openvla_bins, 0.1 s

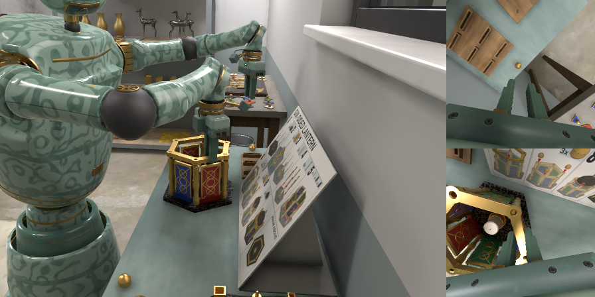R -32 20 916, -3 92 39, 45 36 -82, 16. L 97 -197 1261, -3 92 38, -44 -35 82, 21. Base. Camera 516, 3 -92 -38

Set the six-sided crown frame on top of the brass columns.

128 130 129 128 128 128 0 128 128 128 128 128 128 50 128 128 128
